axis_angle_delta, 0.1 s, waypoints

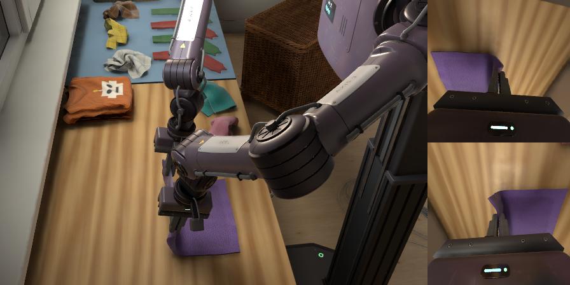R 471 -82 853, 23 5 -97, -97 0 -23, 3. L 471 104 853, 24 -13 -96, 97 0 24, 3. Base. Camera 502 819 1717, -12 -75 -65, -99 14 3

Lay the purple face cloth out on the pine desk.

right position: -1.2 0.0 -0.7; rotation: -0.01 -1.00 0.00 7.0; gripper: 0.1
left position: -1.1 -0.1 -0.6; rotation: -0.06 -1.00 0.00 6.7; gripper: 0.0
base: 0.0 0.0 0.0
